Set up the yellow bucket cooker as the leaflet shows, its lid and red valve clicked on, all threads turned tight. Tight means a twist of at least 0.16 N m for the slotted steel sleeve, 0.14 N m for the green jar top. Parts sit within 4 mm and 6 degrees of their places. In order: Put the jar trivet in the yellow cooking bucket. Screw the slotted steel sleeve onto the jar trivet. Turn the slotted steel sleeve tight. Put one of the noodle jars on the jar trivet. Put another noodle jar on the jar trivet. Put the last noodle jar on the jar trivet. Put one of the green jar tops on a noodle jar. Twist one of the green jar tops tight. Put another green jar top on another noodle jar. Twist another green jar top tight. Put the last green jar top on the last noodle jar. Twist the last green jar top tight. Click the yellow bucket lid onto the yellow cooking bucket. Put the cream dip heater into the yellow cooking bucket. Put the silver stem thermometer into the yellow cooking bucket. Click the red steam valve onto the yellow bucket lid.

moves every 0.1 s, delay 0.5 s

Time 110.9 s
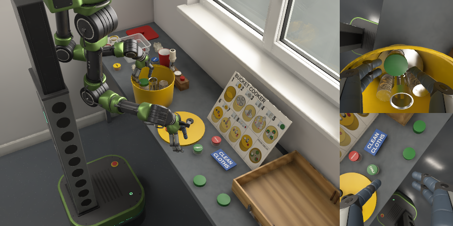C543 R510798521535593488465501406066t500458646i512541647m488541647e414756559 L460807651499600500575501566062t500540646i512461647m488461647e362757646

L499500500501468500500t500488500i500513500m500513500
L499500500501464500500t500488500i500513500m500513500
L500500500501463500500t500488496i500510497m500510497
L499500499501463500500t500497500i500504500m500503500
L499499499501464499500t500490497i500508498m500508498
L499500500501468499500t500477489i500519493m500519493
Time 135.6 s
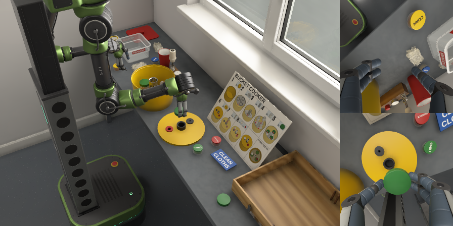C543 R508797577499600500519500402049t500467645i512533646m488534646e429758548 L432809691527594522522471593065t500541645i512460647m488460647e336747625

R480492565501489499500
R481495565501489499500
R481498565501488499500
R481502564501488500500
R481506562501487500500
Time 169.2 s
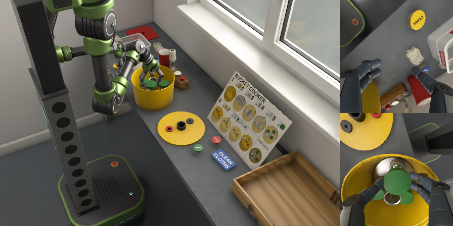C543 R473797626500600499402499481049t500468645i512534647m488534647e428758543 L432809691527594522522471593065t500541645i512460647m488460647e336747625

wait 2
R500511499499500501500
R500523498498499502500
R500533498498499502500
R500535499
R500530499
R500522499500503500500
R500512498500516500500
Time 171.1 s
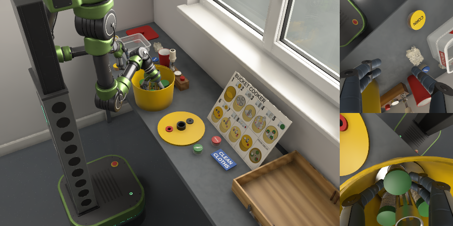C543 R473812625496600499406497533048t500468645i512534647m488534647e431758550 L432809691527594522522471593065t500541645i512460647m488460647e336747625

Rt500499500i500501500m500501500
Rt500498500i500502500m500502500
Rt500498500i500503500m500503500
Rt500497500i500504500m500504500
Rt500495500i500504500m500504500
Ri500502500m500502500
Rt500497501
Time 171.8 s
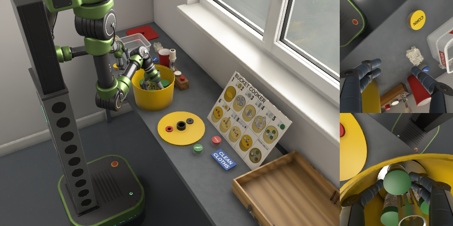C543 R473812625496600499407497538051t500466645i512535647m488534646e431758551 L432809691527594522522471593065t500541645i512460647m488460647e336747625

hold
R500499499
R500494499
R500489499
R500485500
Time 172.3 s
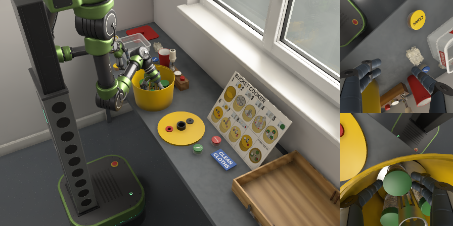C543 R473813625496600499407497537061t500461645i512539647m488539646e431758551 L432809691527594522522471593065t500541645i512460647m488460647e336747625

R500484500
R499488500
R499493499
hold
hold
hold
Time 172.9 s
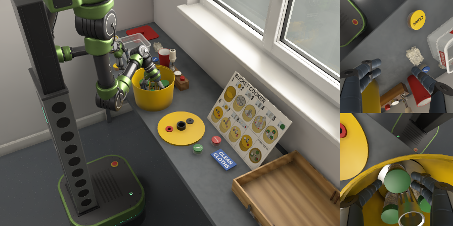C543 R473810625496600499407497537062t500460646i512539647m488539646e431758551 L432809691527594522522471593065t500541645i512460647m488460647e336747625

R500500499500494500500t500504500i500496500m500496500
R500500500500486499500t500512500i500488500m500488500
R500500500501477499500t500512500i500488500m500488500
R499500500501471499500t500512500i500488500m500488500
R499500500502468499500t500513500i500488500m500488500
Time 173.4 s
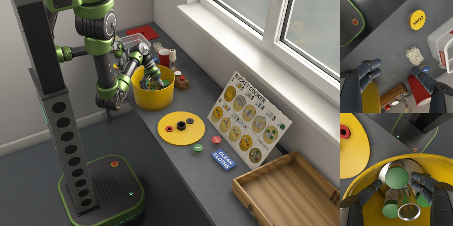C543 R473807625496600499407497537062t500460646i512539647m488539646e431758551 L432809691527594522522471593065t500541645i512460647m488460647e336747625

R499500499502467499500t500505500i500495500m500496500
R499500499502466498500t500513495i500490497m500490497
R499500500501467498500t500504500i500497500m500497500
R499500500501471498500t500510497i500492498m500492498
R500501500501477499500t500523489i500481493m500481493
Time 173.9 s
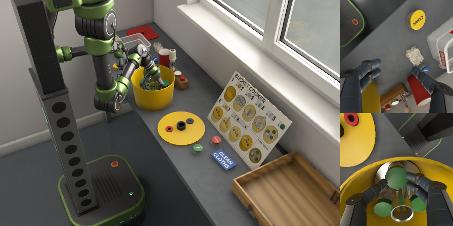C543 R473807626497600498401497510035t500474646i512526647m488526647e430758548 L432809691527594522522471593065t500541645i512460647m488460647e336747625

R500504499501486500500t500503500i500498500m500498500
R500507500501495500500t500491504i500505503m500505503
R500507499500510500500i500509504
R500504499500524500500t500491503
R499504499500540500500t500494502
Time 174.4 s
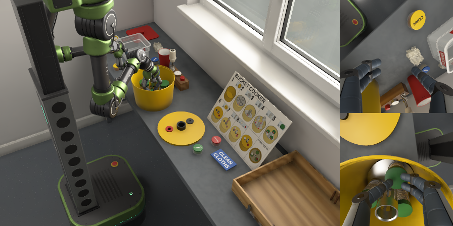C543 R473807626500600499407500463011t500487643i512515645m488515645e427758539 L432809691527594522522471593065t500541645i512460647m488460647e336747625

R499504499500551500500t500494502i500504502m500504502
R500504499499558500500t500494502i500505502m500505502
R500504499499559500500t500493502
R500504498499553500500t500493503i500505502m500506502
R500503498499544500500t500492503i500506502
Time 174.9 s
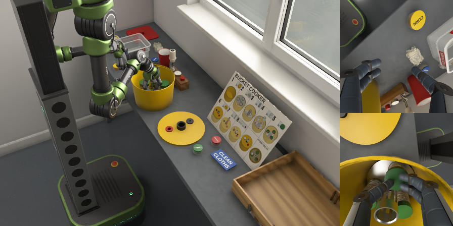C543 R473808626500600500404500471010t500486644i512514645m488513645e427758539 L431809691527594522522471593065t500541645i512460647m488460647e336746625

R501499498499528500500t500492503m500507502
R501496498499512500500i500506502
R500496498499493500500t500493502
R500497499500477500500t500496501i500501500m500501500
R499498499500461500500t500503499i500497499m500497499
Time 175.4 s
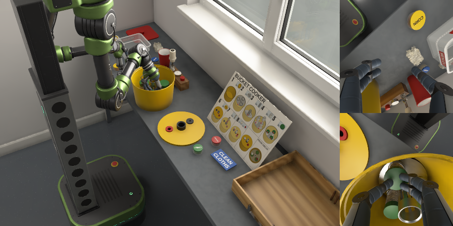C543 R472808626500600501412499548013t500485645i512515646m488515646e431758551 L431809691527594522522471593065t500541645i512460647m488460647e336747626

R500499500500450500500t500505498
R499500500500444500500i500497499m500497499
R500500500501443500500t500503499
R500499500501449499500m500499500
R500500500501458499500
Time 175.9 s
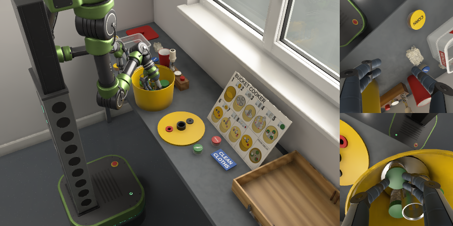C543 R473807625499600500412500548026t500477647i512520648m488520647e432758553 L432809691527594522522471593065t500541645i512460647m488460647e336747625

R500503500501473499500
R500507499501489500500
R500506499501508500500
R500505499500524500500
R500505499500540500500
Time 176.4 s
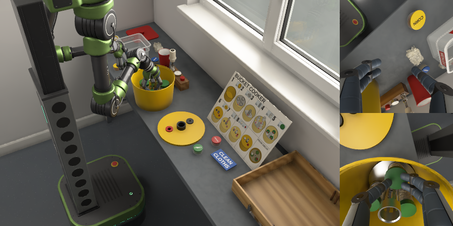C543 R473807626500600499404499470017t500482645i512517647m488517647e427758541 L432809691527594522522471593065t500541645i512460647m488460647e336747625

R500505498499551500500
R500505498499558500500
R500505499499559500500
R500504499499554500500t500500501
R500504498499544500500
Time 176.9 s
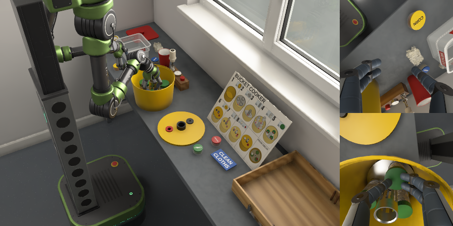C543 R473808626500600500404500470017t500482645i512517646m488517646e427758539 L431809691527594522522471593065t500541645i512460647m488460647e336746625

R500500498499528500500i500500501
R499497498500512500500
R499496499500494500500
R500496499500478500500
R500498499500461500500
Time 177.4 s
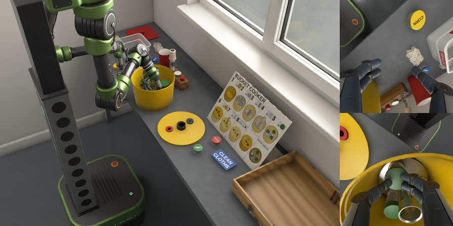C543 R473808626500600500412500548017t500482645i512516646m488517646e431758551 L432809691527594522522471593065t500541645i512460647m488460647e336747626

R500499499500450500500i500500499
R499500499500443500500
R500499500500443500500
R500499500501449499500
R500499500501458499500
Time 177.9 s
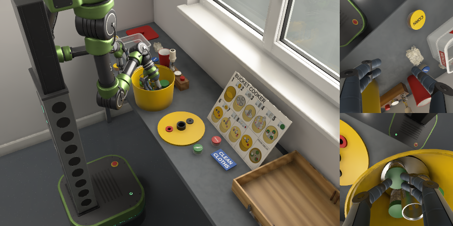C543 R473807625500600500412500548017t500482646i512517647m488517647e431758553 L432809691527594522522471593065t500541645i512460647m488460647e336747625

R500499500501473499500
hold
R500500500
hold
hold
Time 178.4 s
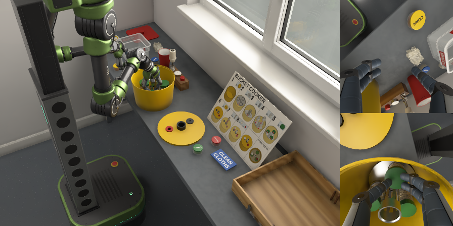C543 R473807626500600499405499470017t500482646i512517646m488517647e427758541 L432809691527594522522471593065t500541645i512460647m488460647e336747625

hold
R499504499
R499508499500502500500
R500507499500512500500
R500505499500525500500
R499505498500540501500t500499500
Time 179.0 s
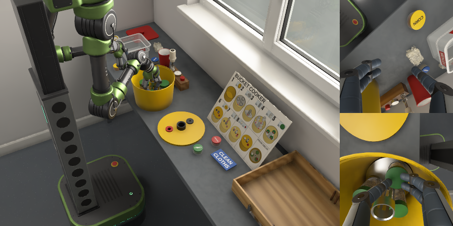C543 R473807626500600500411500454017t500482646i512517646m488517647e426758538 L432809691527594522522471593065t500541645i512460647m488460647e336747625

R499505498499551501500
R500505498499557501500
R500504499499559500500
R499504499499553500500
R499503499499543500500
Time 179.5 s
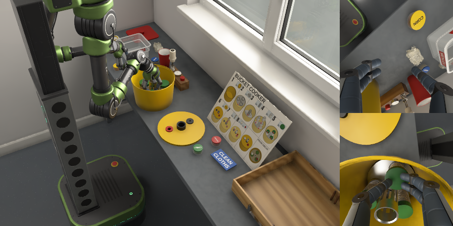C543 R473808626501600501404501471016t500483646i512517646m488517647e427758539 L431809691527594522522471593065t500541645i512460647m488460647e336746625

R500500499499527501500i500500501
R500496499499512501500
R500496499500493501500
R500496499500477500500
R499498499500461500500
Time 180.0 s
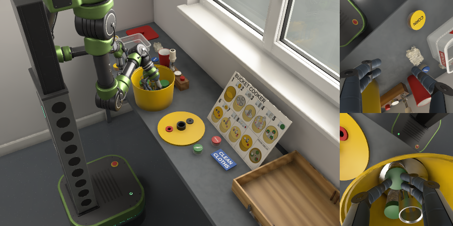C543 R473809625501600500413500549017t500482645i512516646m488516646e431758551 L432809691527594522522471593065t500541645i512460647m488460647e336747626

R499499499500450500500
R499499499500443500500
R500499500501442500500
R500499500501448499500
R500500500501458499500
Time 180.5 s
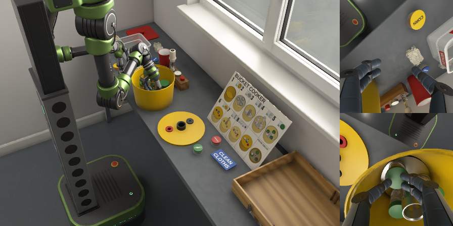C543 R473808625500600500412500548017t500482646i512517647m488517647e431758553 L432809691527594522522471593065t500541645i512460647m488460647e336747625

R500504500501474499500
R500507500501490500500
R500507500501508500500
R500505499500524500500
R500505499500540500500
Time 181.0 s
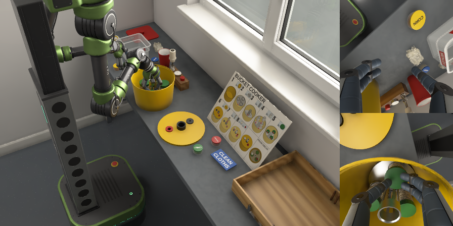C543 R473807626500600499405499470017t500482646i512517647m488517647e427758541 L432809691527594522522471593065t500541645i512460647m488460647e336747625

R500505499500551500500t500501500
R500505498500558500500
R500505499499559500500
R500504499499553500500
R500503499499544500500
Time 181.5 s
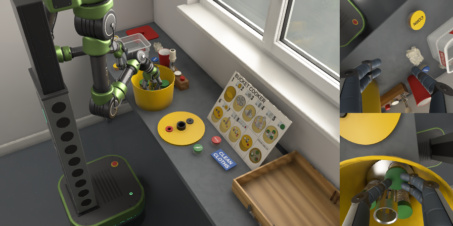C543 R473809626500600500404500471017t500482645i512517647m488517647e427758539 L431809691527594522522471593065t500541645i512460647m488460647e336746625

R500500498499528500500
R500496498500513500500
R500496499500494500500
R500496499500477500500
R499498499500461500500
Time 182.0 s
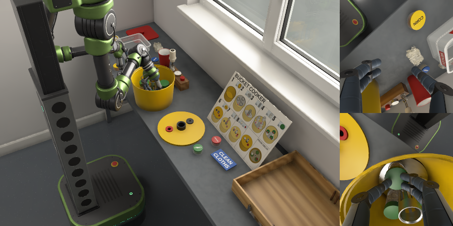C543 R473809626500600500412500548017t500482645i512516647m488517647e431758551 L432809691527594522522471593065t500541645i512460647m488460647e336747625

R500499500500450500500
R500500500500444500500
R500499500500443500500
R500499500501449499500
R500500500501458499500
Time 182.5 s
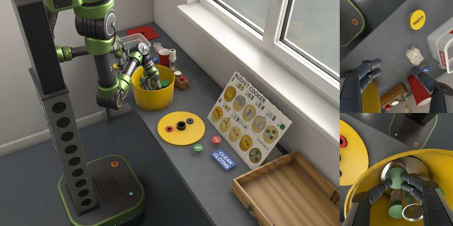C543 R473808625500600500412500548016t500483645i512517647m488517647e431758553 L432809691527594522522471593065t500541645i512460647m488460647e336747625

R500504500501473499500
R500507499501489500500
R499506499501508500500
R500504499500524500500
R500504499500540500500t500499500
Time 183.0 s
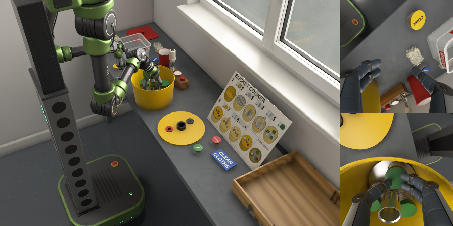C543 R473808626500600499404499471016t500483645i512517647m488517647e427758541 L432809691527594522522471593065t500541645i512460647m488460647e336747625

R500504499500551500500
R500504498500558500500
R500504499499559500500
R500504499499553500500i500501500
R500503499499544500500t500500501
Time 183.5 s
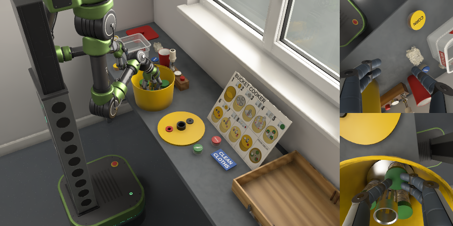C543 R473809626500600500404500471016t500483645i512516647m488516647e427758539 L431809691527594522522471593065t500541645i512460647m488460647e336747625

R500500498499529500500
R500496498499513500500
R500496498499493500500
R500496499500477500500
R499498499500461500500
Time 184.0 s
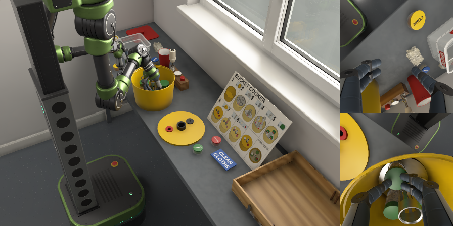C543 R473809626500600500412499548016t500482645i512516646m488516646e431758551 L432809691527594522522471593065t500541645i512460647m488460647e336747626

R499499500501450500500
R500499500501444500500
R500499500501443499500
R500499500501449499500
R500500500501458499500
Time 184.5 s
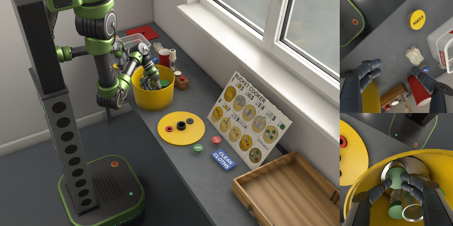C543 R473808625499600499412500548017t500482646i512517646m488516647e431758553 L432809691527594522522471593065t500541645i512460647m488460647e336747625

R500499500501473499500
hold
hold
hold
hold
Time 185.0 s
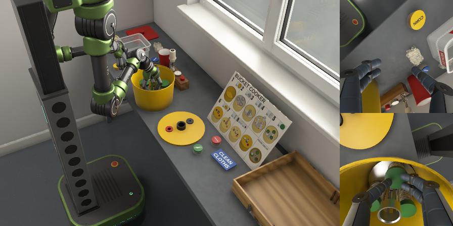C543 R473808626500600500404499470017t500482646i512517646m488516647e427758541 L432809691527594522522471593065t500541645i512460647m488460647e336747625

R500505499
R500508499500502500500
R500508499499512500500
R499504499499525501500
R499504498499540501500t500499500
R499504498500551501500
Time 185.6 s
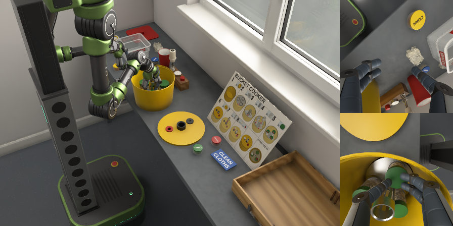C543 R473808626500600500411500454017t500482646i512517646m488516647e426758537 L432809691527594522522471593065t500541645i512460647m488460647e336747625

R500504497499558500500
R500504498499559500500
R500504498499553500500
R500503498499543500500
R500499498499528500500t500498501
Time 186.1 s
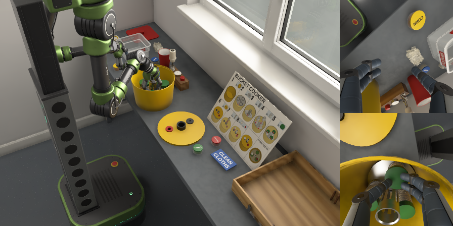C543 R473809626500600500403500477016t500483645i512517646m488516647e427758541 L431809691527594522522471593065t500541645i512460647m488460647e336747625

R500496498499511500500
R501496498499485500500t500498501
R500496499499465500500
R500498499499468500500t500501500
R500498499500481500500
